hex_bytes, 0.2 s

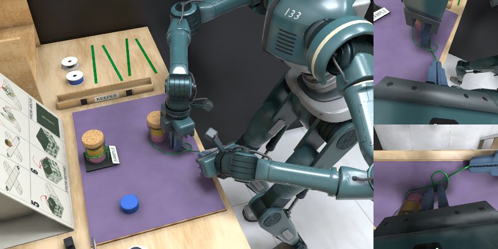R -53 831 811, -8 100 -1, 49 3 -87, 11. L 25 825 761, -42 57 70, 86 0 51, 1. Base. Camera 1714, -2 68 73, 100 3 0

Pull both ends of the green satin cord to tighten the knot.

800800800800800800FFF800800800800800800FFF800800800
